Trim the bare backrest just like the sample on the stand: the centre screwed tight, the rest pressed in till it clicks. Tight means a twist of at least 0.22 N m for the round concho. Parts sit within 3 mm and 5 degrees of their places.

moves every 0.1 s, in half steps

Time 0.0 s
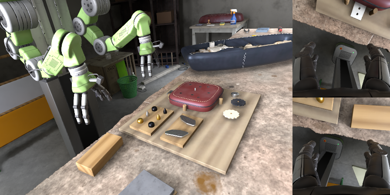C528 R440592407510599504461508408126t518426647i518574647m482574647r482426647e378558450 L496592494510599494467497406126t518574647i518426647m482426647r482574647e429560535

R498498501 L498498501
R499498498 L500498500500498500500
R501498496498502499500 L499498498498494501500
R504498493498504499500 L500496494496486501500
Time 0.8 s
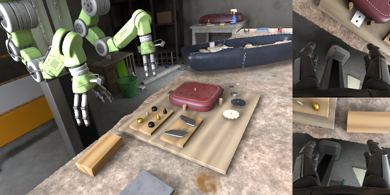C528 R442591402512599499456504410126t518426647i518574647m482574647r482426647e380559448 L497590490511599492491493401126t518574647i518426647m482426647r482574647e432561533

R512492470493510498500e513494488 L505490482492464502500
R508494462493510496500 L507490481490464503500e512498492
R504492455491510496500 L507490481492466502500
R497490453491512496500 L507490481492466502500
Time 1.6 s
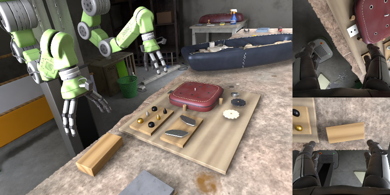C528 R441589384515598486443498418126t518426647i518574647m482574647r482426647e383559443 L501587482512598487540483410126t518574647i518426647m482426647r482574647e438562529

R470494461490512494500 L510492483491466505500e512494490
R471494463491512496500 L510490483492466502500e510494491
R470496467493510496500 L510490483492464502500e510496491
R473496472493508496500 L512492482491464505500
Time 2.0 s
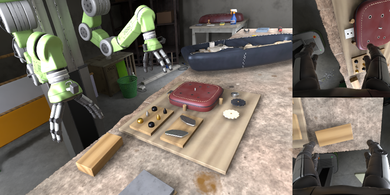C528 R435588375517596479436495423126t518426647i518574647m482574647r482426647e381561443 L503585477513598484563480425126t518574647i518426647m482426647r482574647e440561527

R478498479493508498500 L512494482491466505500
R481498485495508497500 L512492482491466505500e514500490
R484498488495506497500 L512492484491466505500e510494491
R487498489 L512492484491466505500e510496491
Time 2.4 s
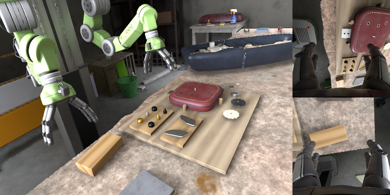C528 R431587371518595474432494427126t518426647i518574647m482574647r482426647e380562443 L506584473513597482581478445126t518574647i518426647m482426647r482574647e444560525

R490500493498502499500 L512492482491464505500
L512494482491464505500
L512494484490466507500
R498498501 L514494484490466507500
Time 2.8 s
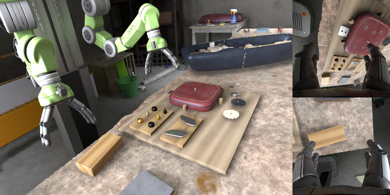C528 R430587370519595473431493428126t518426647i518574647m482574647r482426647e379563443 L509582469514597478594480473126t518574647i518426647m482426647r482574647e447561522

L514492484491466507500
L514492482491466507500
L514494482489466505500
L514496482489466505500
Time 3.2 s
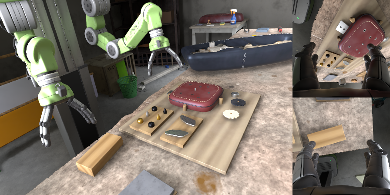C528 R430587370519595473431493428126t518426647i518574647m482574647r482426647e379563443 L512581465515596476599483496126t518574647i518426647m482426647r482574647e451563519

L514494482490466507500
L514494482490466509500
L514496482490466509500
L514496482490466507500
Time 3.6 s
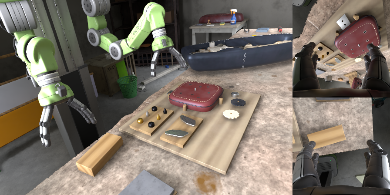C528 R430587370519595473431493428126t518426647i518574647m482574647r482426647e379563443 L516581460516595473597490522126t518574647i518426647m482426647r482574647e455564516

L514496482490466507500
L512496484491468507500
L511496487493474506500
L509496489493480504500
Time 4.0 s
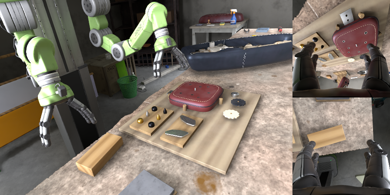C528 R430587370519595473431493428126t518426647i518574647m482574647r482426647e379563443 L519580456517594471589498546126t518574647i518426647m482426647r482574647e458565513

L507498494495486504500
L501498498
L500498500500498500500
hold
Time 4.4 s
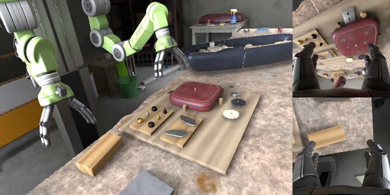C528 R430587370519595473431493428126t518426647i518574647m482574647r482426647e379563443 L520580455517594471586500550126t518574647i518426647m482426647r482574647e459566512

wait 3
R499498502 L497498503
hold
R497498503 L497496503
hold
